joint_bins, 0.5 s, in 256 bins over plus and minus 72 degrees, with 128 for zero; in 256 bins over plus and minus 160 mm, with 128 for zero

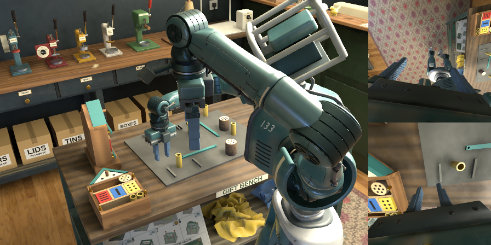R joints 57 68 -62 111 -102 91 98, 411 -329 117, 1 1 -100, -84 -54 -1, 35. L joints 163 41 -119 92 -38 112 -133, 327 228 535, 0 0 -100, 0 -100 0, 110. Torso joints 489. Base. Camera 370 937 935, -3 -88 -48, -100 7 -5

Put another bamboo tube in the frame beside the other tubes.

117 160 128 139 137 110 103 81 128 128 128 128 128 128 128 255 128 128 128 128
